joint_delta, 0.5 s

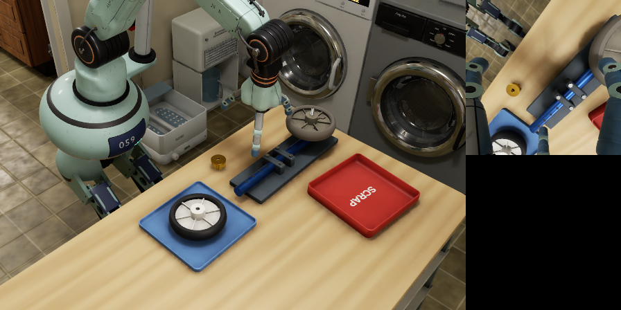R joints -1 20 82 8 77 -9, 477 45 116, -18 13 -98, 98 14 -16, 142, tips 0 -91 142, 78 45 142, -78 45 142. Torso joints 158. Camera 1061 -766 861, -48 59 -65, 77 64 3

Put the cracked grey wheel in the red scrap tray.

R496403635714244506500t500500499i500500500m500500500
